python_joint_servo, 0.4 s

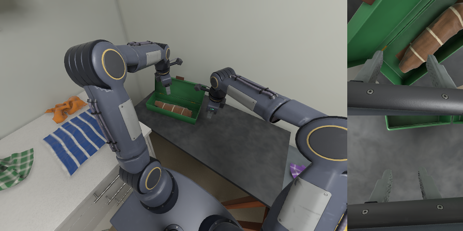R joints -31 54 24 69 -38 75 -42, 476 131 128, 12 3 -99, 97 23 12, 40. L joints 6 14 -14 89 -16 60 -52, 472 410 159, 20 5 -98, -58 -80 -15, 68. Torso joints 522. Base. Camera 34 45 628, 50 36 -79, 58 -81 0
right.servo_j([-0.533, 0.934, 0.423, 1.198, -0.669, 1.300, -0.735])
right.gripper.move(0.040)
left.servo_j([0.113, 0.242, -0.236, 1.551, -0.282, 1.043, -0.904])
left.gripper.move(0.068)
torso.move(0.522)
base.move(0.000, 0.000, 0.000)

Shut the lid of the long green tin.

right.servo_j([-0.515, 0.910, 0.424, 1.223, -0.665, 1.301, -0.745])
left.servo_j([-0.037, 0.311, -0.285, 1.373, -0.269, 1.123, -0.215])
